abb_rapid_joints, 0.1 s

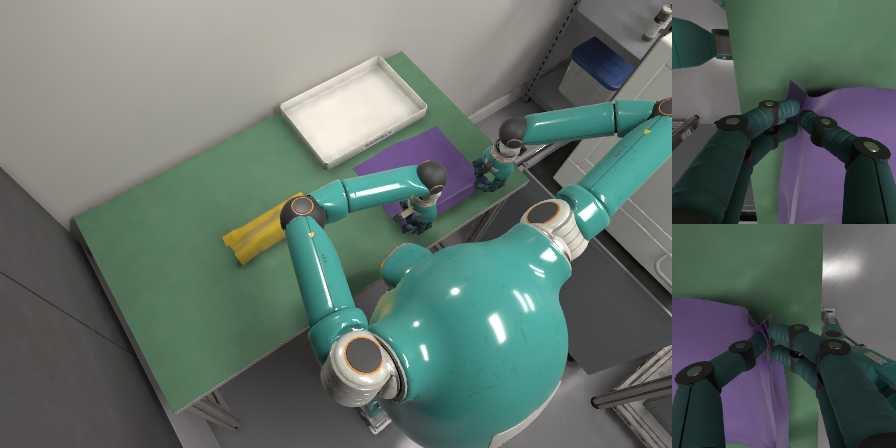R joints 53 110 -67 137 87 -61 -133, 262 -387 47, 0 0 -100, -100 5 0, 1, tips 0 -23 144, 12 -6 144, -12 -6 144. L joints 95 7 -78 96 -97 87 105, 274 -148 48, -1 0 -100, 100 -4 -1, 0, tips 0 22 144, 12 6 144, -12 6 144. Torso joints 480. Base. Camera -69 371 1201, 36 -27 -89, -57 -82 2
T_ROB_R: MoveAbsJ [53.5,110.2,-67.0,137.1,87.5,-61.1,-132.5], vmax, fine, tool0;
T_ROB_R: g_MoveTo 0.6;
T_ROB_R: Set_thumb [0.0,-23.4,144.1];
T_ROB_R: Set_index [11.5,-5.8,143.8];
T_ROB_R: Set_middle [-11.5,-5.7,143.7];
T_ROB_L: MoveAbsJ [94.7,6.9,-77.7,96.1,-97.1,86.8,105.3], vmax, fine, tool0;
T_ROB_L: g_MoveTo 0.0;
T_ROB_L: Set_thumb [0.0,21.7,144.1];
T_ROB_L: Set_index [11.5,5.6,143.7];
T_ROB_L: Set_middle [-11.5,6.4,143.6];
Set_torso [480.1];
Set_base [0.0,0.0,0.0];

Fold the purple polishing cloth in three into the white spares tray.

T_ROB_R: MoveAbsJ [55.4,112.7,-65.0,137.9,90.1,-61.9,-133.5], vmax, fine, tool0;
T_ROB_R: g_MoveTo 0.0;
T_ROB_R: Set_thumb [0.0,-17.3,142.2];
T_ROB_R: Set_index [11.5,-7.7,142.7];
T_ROB_R: Set_middle [-11.5,-7.8,142.7];
T_ROB_L: MoveAbsJ [97.1,7.9,-75.9,96.9,-96.2,88.2,105.5], vmax, fine, tool0;
T_ROB_L: g_MoveTo 0.4;
T_ROB_L: Set_thumb [0.0,17.4,142.8];
T_ROB_L: Set_index [11.5,8.3,143.1];
T_ROB_L: Set_middle [-11.5,8.3,142.6];
Set_base [-0.1,0.0,0.0];
